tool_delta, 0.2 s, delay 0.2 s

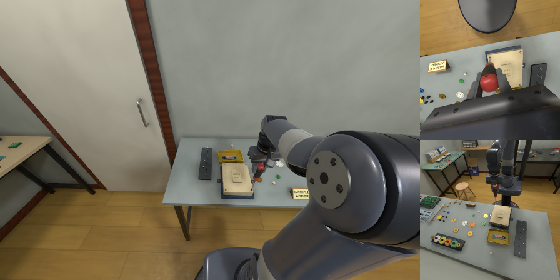R 209 481 379, 0 100 0, -100 0 -9, 31. Base. Camera 1505, 0 64 77, 100 0 0

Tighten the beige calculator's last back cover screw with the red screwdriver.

R500500493500500471490 B500500500
